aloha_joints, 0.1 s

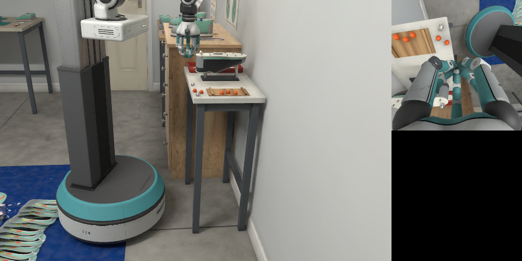R joints -4 13 136 -1 31 -133, 426 34 996, 0 -2 -100, -75 66 -1, 13, tips 0 -16 146, 15 -4 146, 8 11 145, -8 11 145, -14 -4 145. Torso joints 772. Camera 830 -1531 1379, -20 88 -43, 97 23 3
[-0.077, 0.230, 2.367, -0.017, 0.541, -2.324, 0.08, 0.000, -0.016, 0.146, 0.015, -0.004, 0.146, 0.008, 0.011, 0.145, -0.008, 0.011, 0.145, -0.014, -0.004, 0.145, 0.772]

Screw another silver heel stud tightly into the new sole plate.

[-0.222, 0.258, 2.316, 0.015, 0.557, -2.459, 0.00, 0.000, -0.008, 0.141, 0.002, -0.001, 0.139, 0.003, 0.002, 0.140, -0.003, 0.004, 0.140, -0.002, -0.002, 0.138, 0.772]
